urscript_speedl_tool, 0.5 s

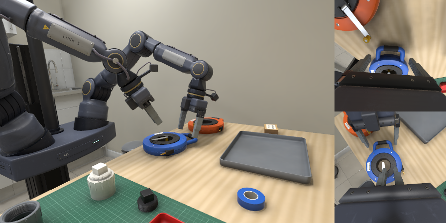R -45 162 610, 47 86 18, 36 0 -93, 19. L 62 228 686, -29 95 -12, 35 -1 -94, 110. Camera 277, -1 22 98, 100 6 0

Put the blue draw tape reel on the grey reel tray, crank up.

speedl(in_tool([-0.036, 0.079, -0.134, 0.00, 0.00, 0.00]), a=5) # right
rq_move(210) # right
speedl(in_tool([-0.057, -0.024, -0.074, -0.04, 0.62, 0.32]), a=5) # left
rq_move(86) # left
